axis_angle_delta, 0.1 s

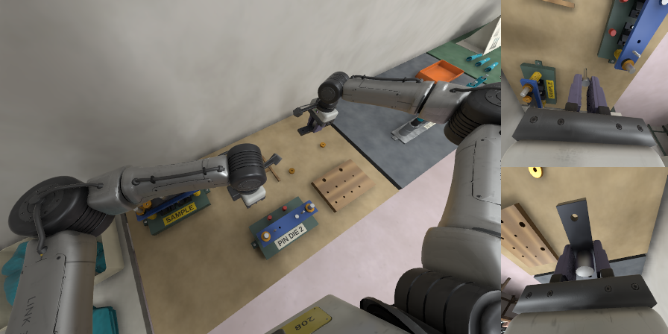R 534 -455 175, 0 0 -100, 100 0 0, 30. L 362 -80 231, 1 0 -100, -99 -11 -1, 12. Base. Head -24 62. Camera 218 -26 700, 42 -19 -89, -41 -91 0

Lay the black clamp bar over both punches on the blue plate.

right position: 0.0 -0.1 0.2; gripper: 0.0
left position: 0.0 -0.1 0.0; gripper: 0.0
base: -1.1 -0.2 0.0
